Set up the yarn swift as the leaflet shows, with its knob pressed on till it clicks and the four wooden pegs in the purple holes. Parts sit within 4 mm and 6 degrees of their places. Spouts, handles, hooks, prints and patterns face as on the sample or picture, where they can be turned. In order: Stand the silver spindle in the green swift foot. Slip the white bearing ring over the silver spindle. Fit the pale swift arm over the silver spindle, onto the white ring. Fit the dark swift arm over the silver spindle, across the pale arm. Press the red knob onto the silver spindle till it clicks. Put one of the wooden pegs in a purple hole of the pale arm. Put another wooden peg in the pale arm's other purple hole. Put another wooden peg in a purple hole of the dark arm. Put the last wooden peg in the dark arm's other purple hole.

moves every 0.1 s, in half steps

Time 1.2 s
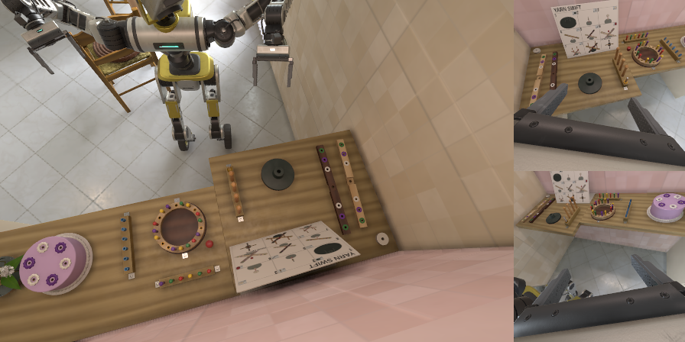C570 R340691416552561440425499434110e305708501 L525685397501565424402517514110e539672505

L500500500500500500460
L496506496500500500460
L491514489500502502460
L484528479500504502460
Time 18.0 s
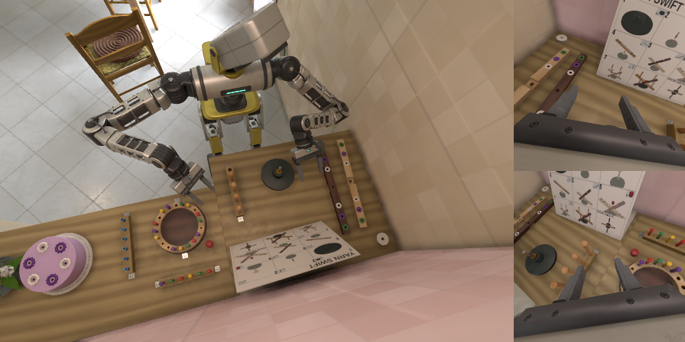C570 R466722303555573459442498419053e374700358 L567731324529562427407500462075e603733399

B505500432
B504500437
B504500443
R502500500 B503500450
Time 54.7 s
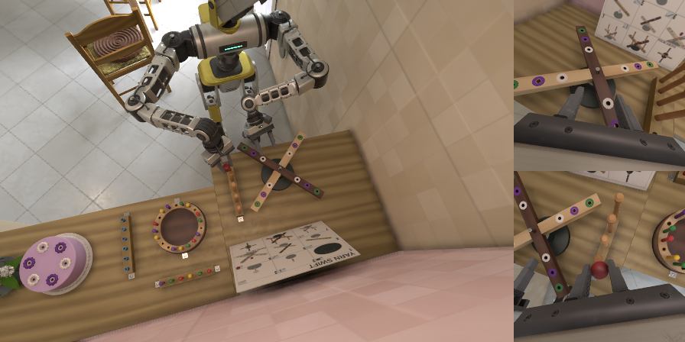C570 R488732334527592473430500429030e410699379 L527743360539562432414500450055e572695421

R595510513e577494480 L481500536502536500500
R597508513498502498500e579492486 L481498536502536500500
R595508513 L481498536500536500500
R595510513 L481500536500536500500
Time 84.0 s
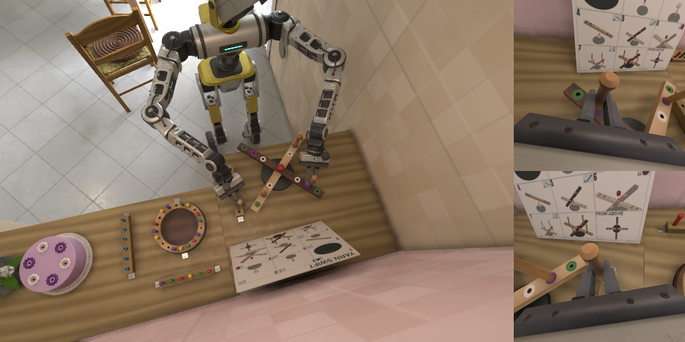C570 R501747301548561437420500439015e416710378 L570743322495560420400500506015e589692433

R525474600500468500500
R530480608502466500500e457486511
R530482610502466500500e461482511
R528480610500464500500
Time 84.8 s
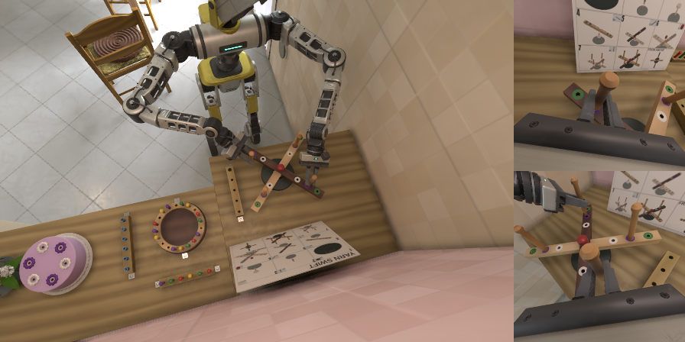C570 R512738348572561468460499408015e402705382 L570743322495560420400500506015e589692433

R518510579502474500500
R512524551502484500500
R506528522e500504500
R502522506e500504500
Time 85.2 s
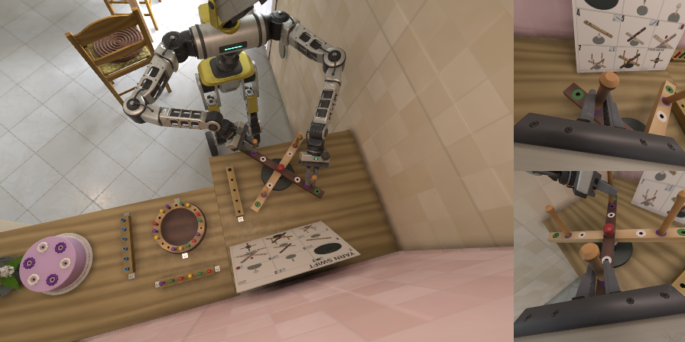C570 R515741360576561478472500404015e402707382 L570743322495560420400500505015e589692433

hold
hold
hold
R500504498 L500502498
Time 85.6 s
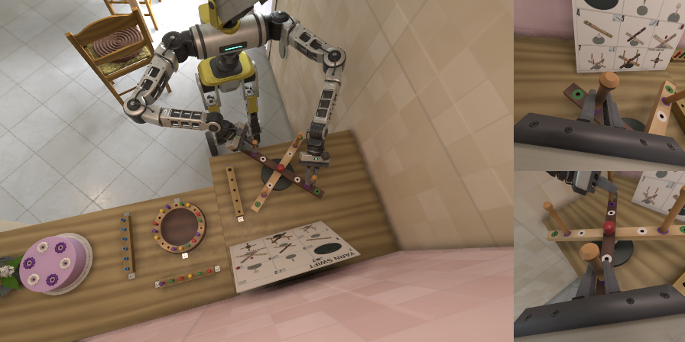C570 R515743360576561478472500404015e402707382 L570743322495560420400500505015e589692433

R502506496 L500504498
L500504498
hold
R500500500
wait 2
R500502500 L500502500
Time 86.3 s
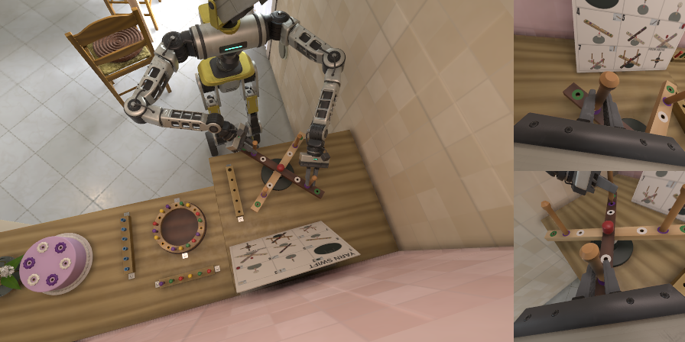C570 R515743359576561478472500404015e402708382 L570743321495560420400500506015e588692433

R500506500 L500504500
R500510500 L500508500
R500510500 L500510500
R500510500 L500512500
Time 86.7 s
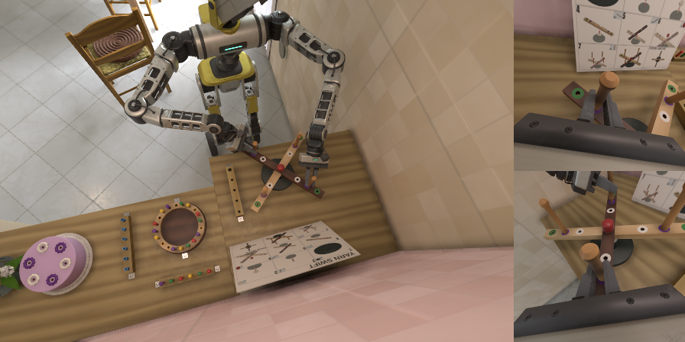C570 R515745359576561478472500404015e402708382 L570745321495560420400500506015e588693433

R500514500 L500512500
R500516498 L500514500
R500516498 L500516500
R502512500 L500514500
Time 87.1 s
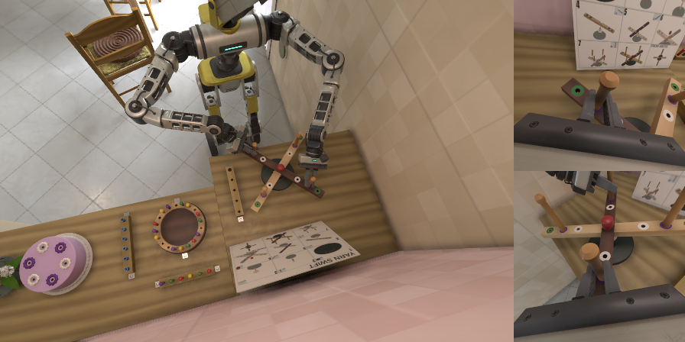C570 R515748359576561478472500404015e402710382 L570747321496560420400500506015e588694433

R502512500 L500512500
R500514500 L500512500
R500518498 L500518500
R500522498 L500522500
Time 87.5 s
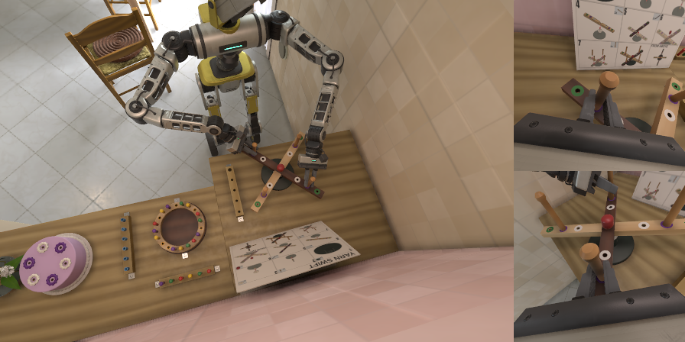C570 R515748360577560477472499404015e402711383 L570748321496559419400500506015e588695433

R502502498500500500500 L502504498500500500500
R502502498502500502500 L502504498502500500500
hold
R500504498
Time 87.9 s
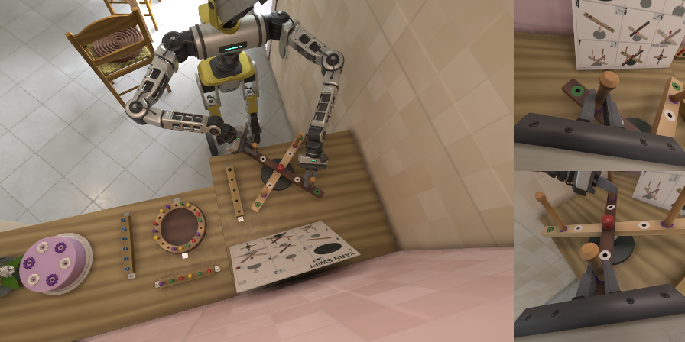C570 R515748360576561478472500404015e402711382 L570748321496559420400500506015e588695433

hold
hold
R500504498500500500516 L500502500502500500516
hold
hold
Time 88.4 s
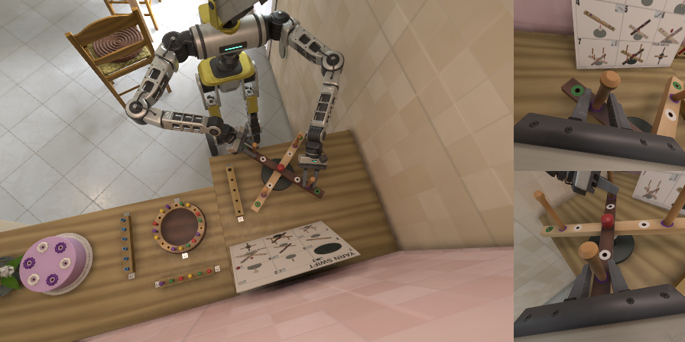C570 R515749359576561478472500404031e402711383 L570748321496560420400500506031e588695433

hold
hold
R496496502 L500496506
R488490505 L501488514
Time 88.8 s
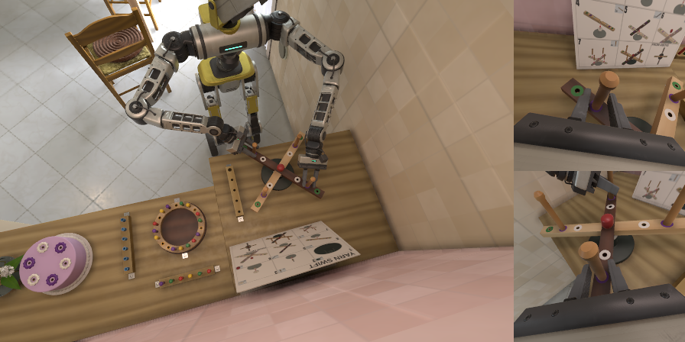C570 R515748359576561478472500404031e402711383 L570748322496560420400500506031e588695433

R475480508 L502474528
R461474511 L503460540
R447468516 L504442548
R437466519 L502428552500500502500
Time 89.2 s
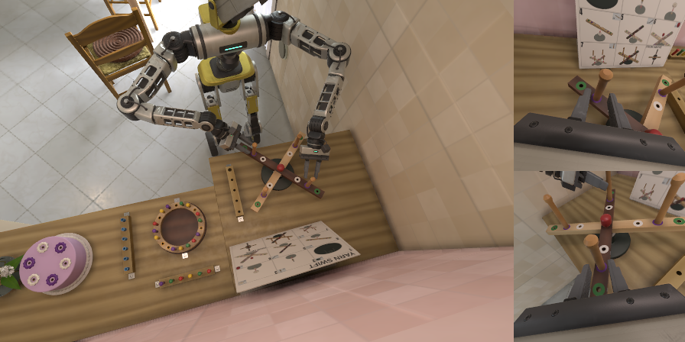C570 R506743362576560478472500404031e393707386 L571739330496560420400500505031e595690441

R441470518 L502422554e528456550
R451476516 L502424552
R465484511 L503434546
R478490506 L503446538
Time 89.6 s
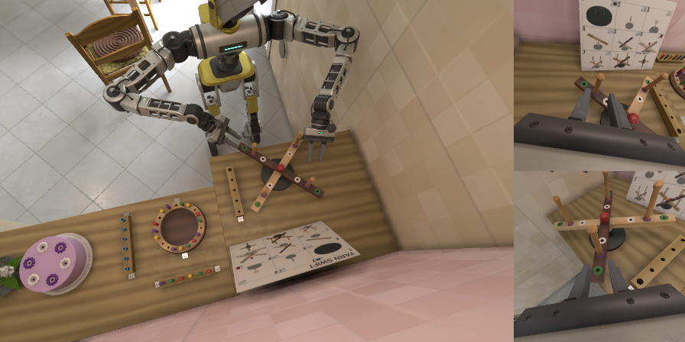C570 R495737365576560478472500404031e383704393 L571723341495560420400500505031e600682452

L502462526
R498500500 L501478514
L500490506
hold
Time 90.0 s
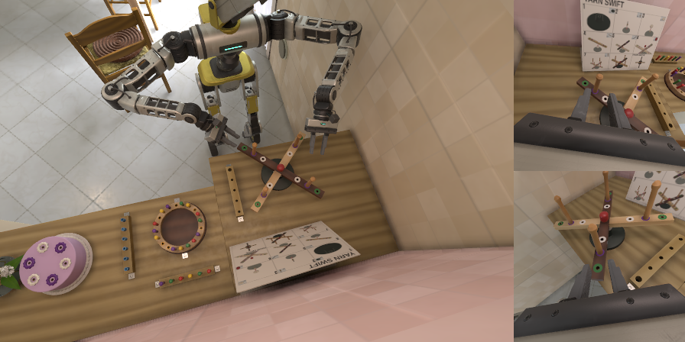C570 R494737365576561478472500404031e382704394 L571717345495560420400500506031e602680456

hold
hold
hold
hold
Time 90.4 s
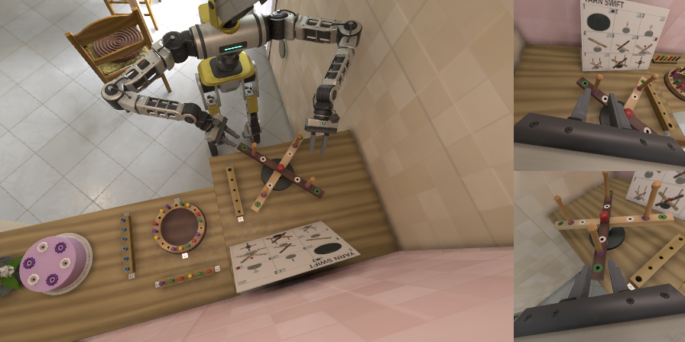C570 R494737365576561478472500404031e382704394 L571717345495560420400500506031e602680456

hold
hold
hold
hold
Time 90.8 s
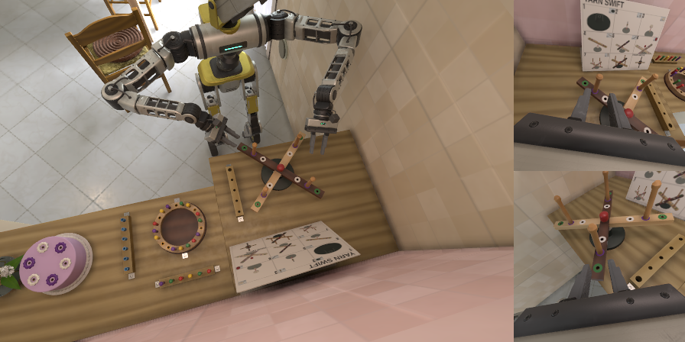C570 R494737365576561478472500404031e382704394 L571717345495560420400500506031e602680456

done
